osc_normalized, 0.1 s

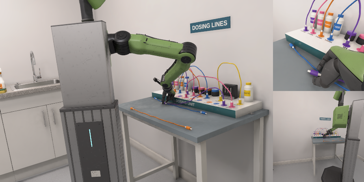R 378 -381 821, 27 34 -90, 78 -63 -1, 12, tips 15 28 124, 15 66 125, 7 43 74, -10 40 66. Base. Camera -1172 -325 1220, 98 8 -19, 7 -99 -9

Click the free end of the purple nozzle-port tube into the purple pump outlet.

[-0.017, 0.013, -0.006, 0.000, 0.000, 0.000, 0.76, 0.000, 0.000, 0.000, 0.000, 0.000, 0.000, 0.000, 0.000, 0.000, 0.000, 0.000, 0.000, 0.000, 0.000, 0.000]
